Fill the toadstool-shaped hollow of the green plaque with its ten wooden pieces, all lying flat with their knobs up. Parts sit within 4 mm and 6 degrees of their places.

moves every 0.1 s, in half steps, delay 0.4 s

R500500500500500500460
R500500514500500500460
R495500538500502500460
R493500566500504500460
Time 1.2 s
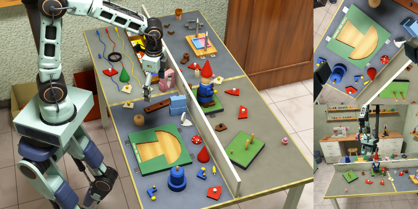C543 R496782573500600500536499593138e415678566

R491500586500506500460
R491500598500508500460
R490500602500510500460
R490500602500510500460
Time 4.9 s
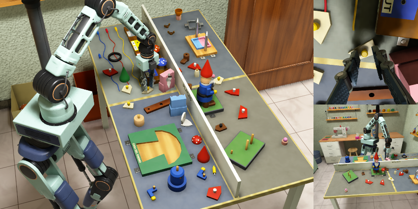C543 R486848654500600500578500562028e446711615

R500500500500500500472
hold
hold
hold
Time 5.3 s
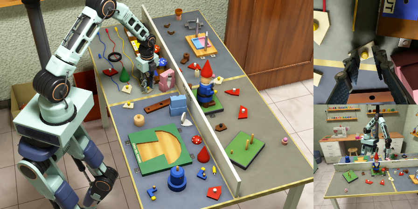C543 R486849654500600500578500563028e446711615

hold
hold
hold
hold
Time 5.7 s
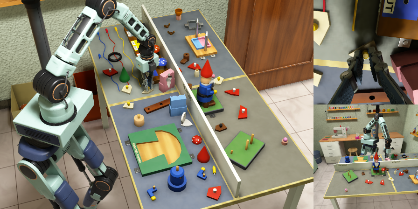C543 R486849654500600500578500563013e446711615

R500476500
R500450498500498500500
R501432484500482500500
R502430468500464500500
R501440447500454502500
R500456431500448502500
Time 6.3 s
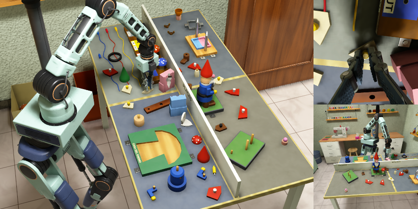C543 R486845655500600500578500563012e444708613

R501470423500446502500
R502478419500444502500
R500486417498444502500
R500490417498446502500
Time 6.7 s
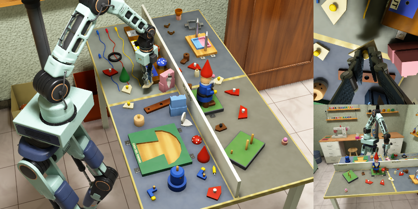C543 R486831646500600500557499582012e442697600

R500494417500446500500
R502496417500444500500
R501498415498444502500
R500500417498446502500
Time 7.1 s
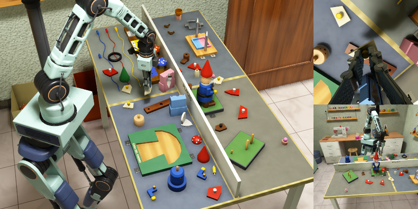C543 R487827628500600500518500598012e442691587

R500500417500444502500
R500500417500446500500
R501500415500446500500
R502500417500444500500
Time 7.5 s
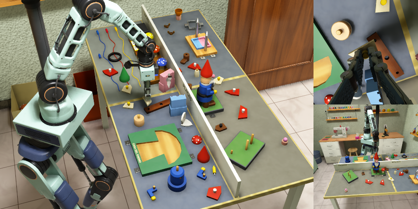C543 R487826609500600500476500597012e441688575

R502500417498444502500
R500502417498444502500
R500504417500444500500
R501506415500444500500
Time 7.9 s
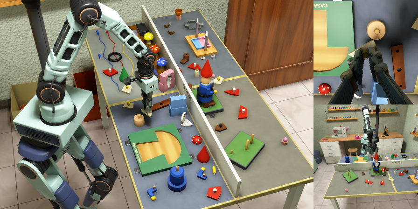C543 R487826590500600501439500579012e440686564

R500510417500446500500
R502514419500446500500
R501518423500448500500
R500524427498448500500
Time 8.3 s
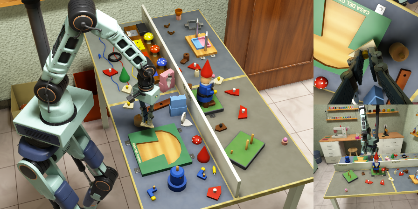C543 R488827571500600500411500546012e438686553

R500532441498454500500
R501534460500464500500
R500532478498474500500
R501528492498484500500
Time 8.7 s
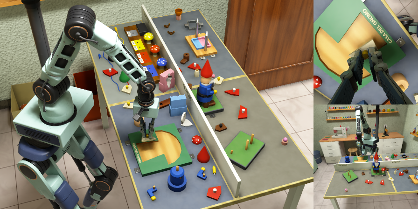C543 R488830554500600501400500507013e439689542

R500516500500492500500
R500506500
hold
R500500500
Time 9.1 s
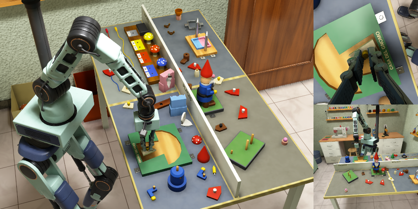C543 R488837546500600500402500482013e444693536

hold
R498504500
R496512499
R496518499
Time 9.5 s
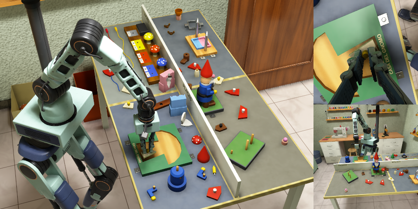C543 R488839546500600500402500480013e444693536

R496520499
R498516500
R500514500
R500514500
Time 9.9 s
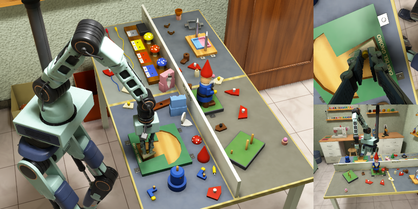C543 R487841545500600500402500480013e446694536

R500514500
R500512498
R498514498
hold
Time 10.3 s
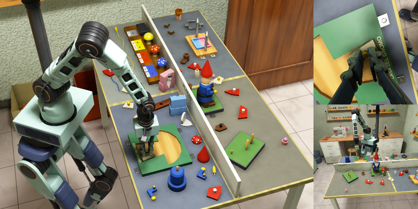C543 R487845546500600500402500480013e449696536

hold
R500502498498500500510
R500502498498500500508
hold
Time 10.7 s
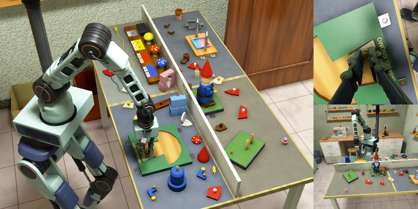C543 R487847546500600501402500480013e450697536

hold
hold
hold
R500478502
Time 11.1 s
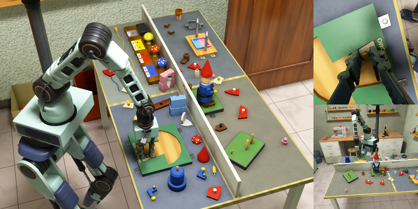C543 R487847545500600500402500480021e451697536

R497454508500500500507
R489442531
R484446560
R479460584
R473474595
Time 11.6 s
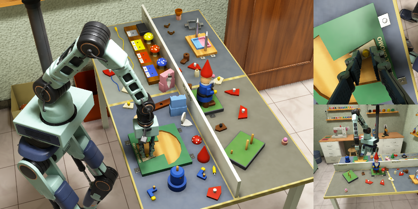C543 R487842546501600500402501480021e446694537

R473484599
R473492597
R473496599
R472498601
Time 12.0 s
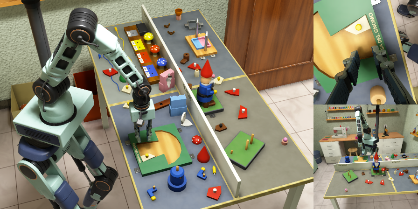C543 R482833563501600499402501480028e439687547

R472500601
R473502597
R473504597
R473504599
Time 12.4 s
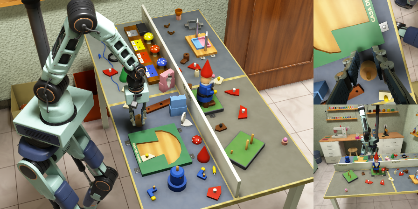C543 R476831585501600499402500480028e439686558

R475506595
R476510591
R478514579
R481518562
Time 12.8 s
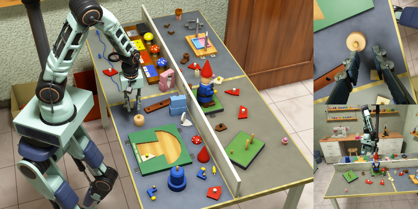C543 R470832607500600499402500480028e441687570

R489520543
R494520523
R498512510
R499504504
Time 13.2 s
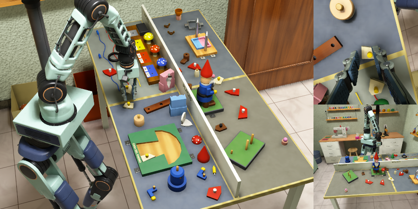C543 R464835624500600499402500480028e444691581

hold
hold
R498516500
R496534501
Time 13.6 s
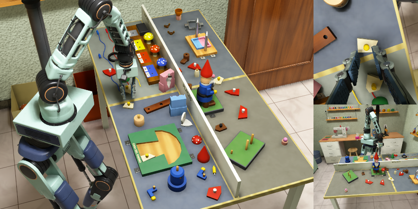C543 R464838628500600500402500480028e446693584

R496542501
R498540502
R498532500
R500522498
hold
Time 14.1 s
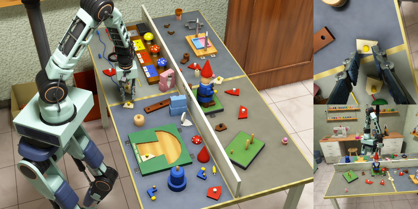C543 R463842628500600500402500480028e449696588

R500502500
hold
hold
R500500500500500500472
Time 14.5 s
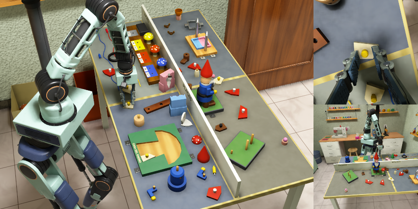C543 R463849628500600500402500480028e451699592

hold
hold
hold
hold
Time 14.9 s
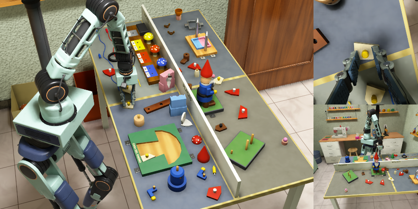C543 R463849628500600500402500480025e451699592

hold
hold
hold
R500474500
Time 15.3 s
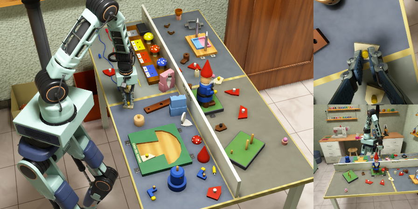C543 R463849628500600500402500480013e451699592

R500450498500504500500
R502440490500520500500
R505440483500538500500
R507450473500550500500
R508462463500554502500
R512470455498558502500
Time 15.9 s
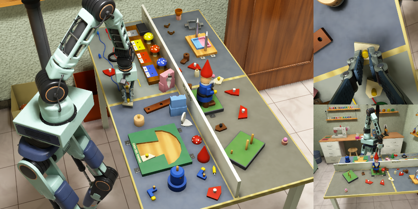C543 R463840627500600500401500487013e446694586

R514476454498558500500
R513482449500556500500
R513488449500556500500
R515490448498556500500
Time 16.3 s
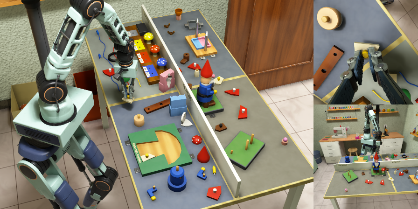C543 R465830619500600500404500527013e438687579

R515492448498556500500
R515494448500556500500
R514498446500556500500
R514498446498556500500
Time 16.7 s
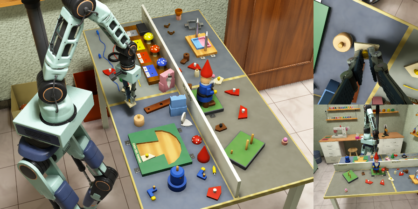C543 R468827608500600500425500566013e433684574

R515500448498556500500
R515500448498556500500
R515502446498556500500
R514502446500558500500
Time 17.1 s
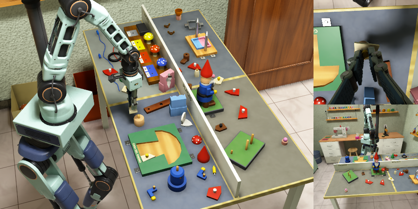C543 R471826597500600500455500589013e431683572

R513504447500558498500
R515506446498556498500
R513508447498554500500
R515512448498556500500
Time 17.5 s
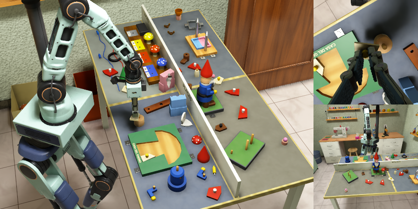C543 R475827584499600500503500600013e431682569

R513516449498558500500
R512522453500556500500
R511526457500552500500
R510528467498546500500
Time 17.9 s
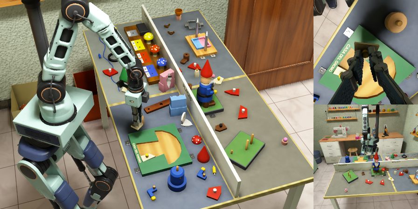C543 R478828572500600500545500589013e433683567

R506530479498538498500
R502528490498528498500
R501522496500518500500
R500514500
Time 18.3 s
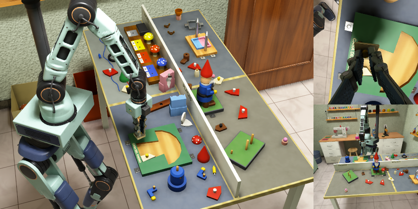C543 R481834563500600500576500564013e440686565

hold
R498500500500500500500
R500498500
R502500500
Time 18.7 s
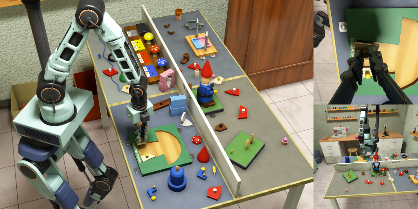C543 R481839562500600500585500552013e445689566

R502506498
R505512495
R505516495
R502518498
